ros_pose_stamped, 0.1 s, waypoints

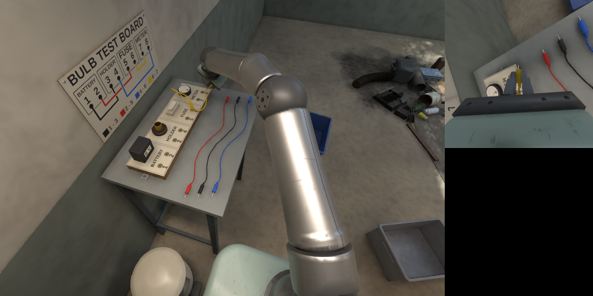R 707 446 914, 48 19 -86, -29 -89 -36, 11. Camera 2 173 1504, 55 18 -81, 31 -95 0
pose: {position: {x: 0.7067, y: 0.4456, z: 0.9144}, orientation: {x: -0.945, y: 0.186, z: -0.226, w: 0.145}}
gripper: {position: 0.0113}

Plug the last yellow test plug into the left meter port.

pose: {position: {x: 0.6937, y: 0.4485, z: 0.9243}, orientation: {x: -0.925, y: 0.306, z: -0.138, w: 0.176}}
gripper: {position: 0.0000}
